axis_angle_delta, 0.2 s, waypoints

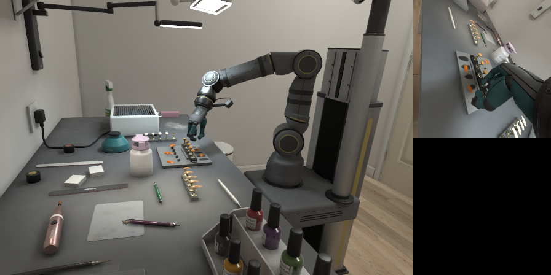R 385 -42 789, 2 2 -100, 75 66 3, 8, tips 15 24 91, 15 52 92, 5 37 63. Base. Camera 611 813 1093, -28 -91 -31, -96 28 4

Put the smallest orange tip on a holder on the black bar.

position: 0.0 0.0 -0.2; gripper: 0.6; thumb: 0.0 0.1 -0.1; index: 0.0 -0.1 0.0; middle: -0.1 0.0 -0.1
base: 0.0 0.0 0.0
